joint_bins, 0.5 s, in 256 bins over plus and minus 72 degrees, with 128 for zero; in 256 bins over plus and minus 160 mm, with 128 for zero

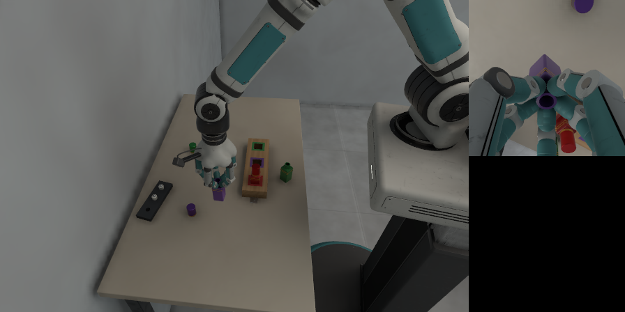R joints -18 31 111 0 38 114, 534 154 160, 0 0 -100, -12 -99 0, 13, tips 0 -16 146, 14 -5 146, 8 12 146, -8 11 144, -14 -4 145. Torso joints 804. Base. Camera 322 670 771, 22 -69 -68, -96 -29 -2

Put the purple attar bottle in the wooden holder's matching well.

150 111 145 128 127 103 0 128 128 128 128 128 128 128 128 128 128 128 128 129 128 128 128 128 128 128
